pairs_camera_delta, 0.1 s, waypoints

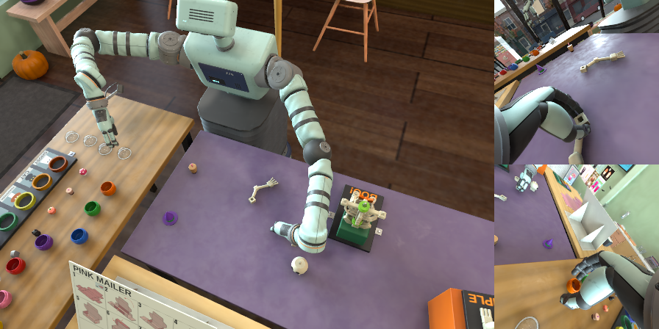R -450 -90 1164, 7 57 82, 19 80 -57, 37, tips 12 15 105, 18 64 105, 4 65 105. L 127 225 1151, 17 33 93, 93 26 -26, 20, tips 13 -23 104, 18 -56 105, 3 -55 105. Base. Camera 1098, -7 -56 -82

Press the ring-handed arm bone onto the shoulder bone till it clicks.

R: position x=+1 y=+0 z=+0 rotation rx=+0.3 ry=-0.1 rz=-0.3 grip=+1 thumb thumb_x=+0 thumb_y=-1 thumb_z=+0 index index_x=+0 index_y=+1 index_z=+1 middle middle_x=+0 middle_y=+0 middle_z=+1 | L: position x=+1 y=+0 z=+0 rotation rx=+0.1 ry=-0.8 rz=-0.2 grip=-10 thumb thumb_x=+1 thumb_y=-10 thumb_z=-1 index index_x=+0 index_y=+10 index_z=-2 middle middle_x=+0 middle_y=-1 middle_z=+1 | base forward=+0 left=-1 turn_left=+0.0
